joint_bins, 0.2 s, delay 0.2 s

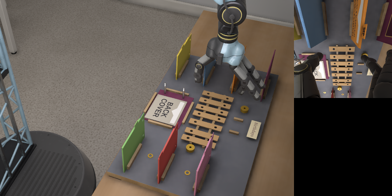R joints -10 75 -1 79 1 27 18, 788 115 93, -1 -1 -100, 99 -15 0, 119, tips 0 -75 176, 30 125 157, 0 68 178, -30 125 157. Torso joints 852. Camera 867 -978 1002, -21 71 -67, 96 28 -1

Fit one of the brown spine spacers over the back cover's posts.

128 128 128 128 128 128 128 161 128 132 127 128 128 128 128 128 128 128 128 128 128
